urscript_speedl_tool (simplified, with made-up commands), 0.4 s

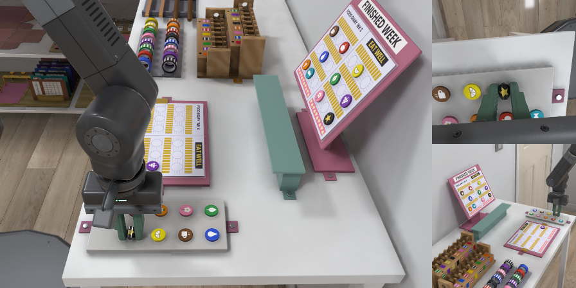R -116 540 390, 0 100 0, -100 0 -4, 17. Camera 564, 3 66 75, 100 -5 0

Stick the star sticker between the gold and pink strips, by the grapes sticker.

speedl(in_tool([-0.013, 0.002, -0.029, -0.01, 0.00, 0.00]), a=5)
rq_move(202)
